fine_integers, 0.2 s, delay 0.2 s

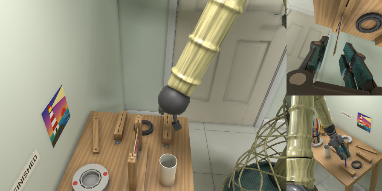R 615 -231 151, -33 -62 -71, 89 -46 0, 36. Base. Camera 952 330 691, -30 -74 -60, -93 38 0
61500,-23054,15072,22200,13442,-9073,3602,0,0,0

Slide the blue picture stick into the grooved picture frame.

61529,-23072,15025,22202,13456,-9063,100,1,0,-2
